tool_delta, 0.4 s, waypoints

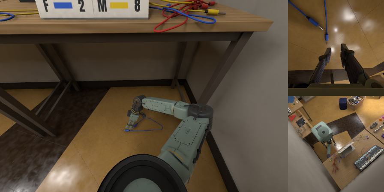R -113 764 414, -36 91 -19, 7 -18 -98, 28. Base. Head -2 47. Camera 912, 0 73 68, 100 0 0

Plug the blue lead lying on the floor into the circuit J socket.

R526462563501493506500 B500500500
